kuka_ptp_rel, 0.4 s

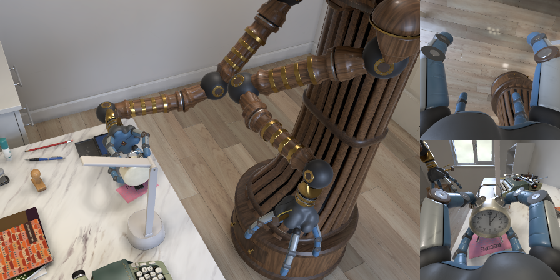R joints -6 36 19 55 77 -101 43, 782 -10 110, 0 100 -2, 71 -1 -71, 106, tips 0 -59 178, 59 1 178, 0 67 178, -67 0 178. L joints -47 64 116 136 -39 -91 52, 456 405 18, 26 5 -96, 81 -56 19, 195, tips 0 110 179, 110 0 179, 0 -110 179, -110 0 179. Torso joints 282. Camera 1068 960 1183, -36 -63 -69, -89 46 6

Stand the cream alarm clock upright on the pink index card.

R: PTP_REL {A1 0.14, A2 0.10, A3 -0.14, A4 -0.62, A5 -0.25, A6 0.05, A7 -0.58}
R: GRIP(91.7)
